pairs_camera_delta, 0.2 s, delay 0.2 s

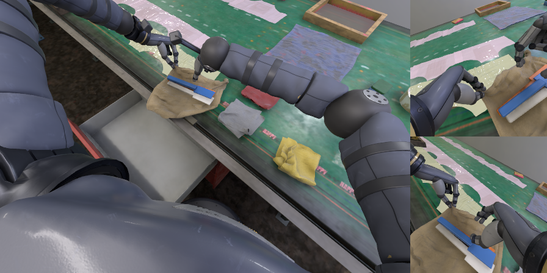R -30 -230 606, -34 32 88, 24 -88 41, 35, tips 15 22 124, 24 72 125, 6 72 125, -10 40 65, -21 39 59. L -126 -296 683, 28 65 70, -64 67 -36, 0, tips 15 -39 125, 25 -48 125, 8 -50 126, -10 -43 56, -22 -42 51. Base. Head 22 62. Camera 1347, 0 -47 -88

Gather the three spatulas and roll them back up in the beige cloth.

R: position x=+70 y=-7 z=+3 rotation rx=-1.0 ry=-1.1 rz=-16.3 grip=+1 thumb thumb_x=+0 thumb_y=-1 thumb_z=+0 index index_x=+0 index_y=+0 index_z=+0 middle middle_x=+0 middle_y=-1 middle_z=+0 ring ring_x=+0 ring_y=+0 ring_z=+0 little little_x=+0 little_y=+0 little_z=+1 | L: position x=+0 y=+0 z=+0 thumb thumb_x=+2 thumb_y=-22 thumb_z=-9 index index_x=-5 index_y=+10 index_z=-5 middle middle_x=-3 middle_y=+11 middle_z=-6 ring ring_x=+0 ring_y=+0 ring_z=+0 little little_x=+1 little_y=+1 little_z=+1
